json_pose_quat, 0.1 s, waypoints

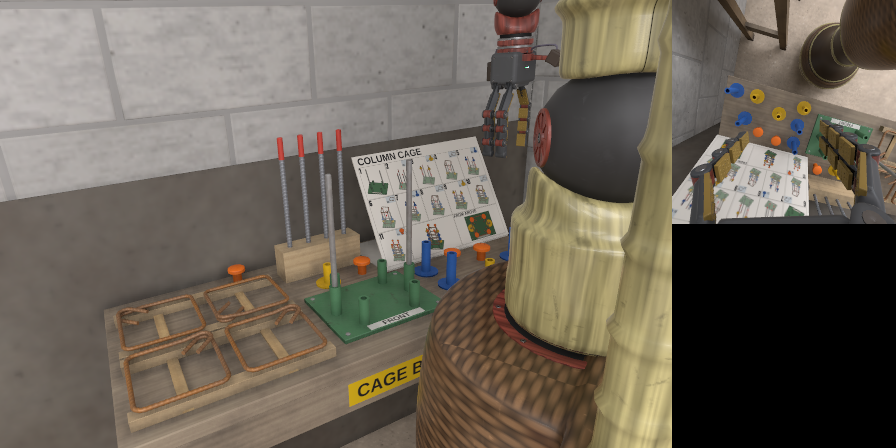R 264 -462 322, -1 0 -100, 13 99 0, 108. Base. Camera -25 481 518, 58 -74 -35, -80 -60 -5
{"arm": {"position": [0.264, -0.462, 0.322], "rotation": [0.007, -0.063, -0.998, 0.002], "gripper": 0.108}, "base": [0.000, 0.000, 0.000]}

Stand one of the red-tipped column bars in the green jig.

{"arm": {"position": [0.361, -0.438, 0.350], "rotation": [0.001, -0.100, -0.995, 0.000], "gripper": 0.059}, "base": [0.000, -0.001, 0.000]}
